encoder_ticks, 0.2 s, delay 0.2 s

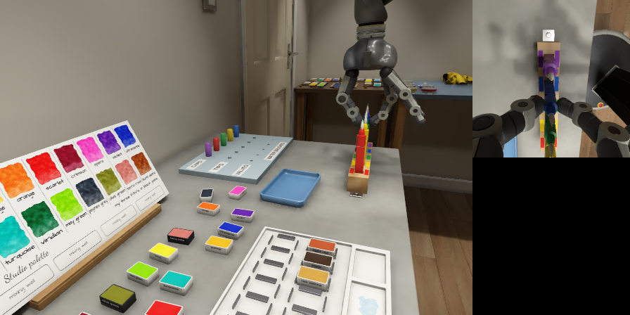R joints -68 38 -54 135 43 43 104, 396 120 122, -5 -2 -100, -80 -60 5, 13, tips 0 -20 176, 30 111 168, 0 16 178, -30 110 168. Torso joints 830. Base. Camera -135 738 302, 84 -42 -34, -46 -89 -4
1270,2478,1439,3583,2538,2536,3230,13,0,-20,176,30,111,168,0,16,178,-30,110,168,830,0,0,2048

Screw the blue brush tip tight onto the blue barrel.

1206,2563,1339,3589,2641,2653,3621,0,0,-14,173,30,105,172,0,6,174,-30,99,174,830,0,0,2048
